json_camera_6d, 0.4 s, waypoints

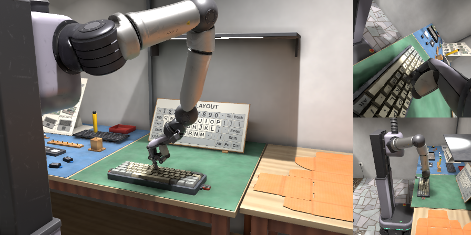R -63 157 998, 1 97 22, -92 -8 39, 0, tips 18 37 68, 14 41 105, 5 37 63, -8 34 55. Base. Camera 421, -1 -97 -22
{"arm": {"position": [-0.063, 0.157, 0.998], "rotation": [-0.397, 0.208, -0.894, -0.918, -0.080, 0.389], "gripper": 0.000, "thumb": [0.018, 0.037, 0.068], "index": [0.014, 0.041, 0.105], "middle": [0.005, 0.037, 0.063], "ring": [-0.008, 0.034, 0.055]}, "base": [0.000, 0.000, 0.000]}

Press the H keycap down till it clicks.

{"arm": {"position": [-0.066, 0.172, 1.004], "rotation": [-0.389, 0.210, -0.897, -0.921, -0.079, 0.381], "gripper": 0.000, "thumb": [0.018, 0.037, 0.068], "index": [0.014, 0.040, 0.105], "middle": [0.005, 0.037, 0.063], "ring": [-0.008, 0.034, 0.055]}, "base": [0.000, 0.001, 0.000]}
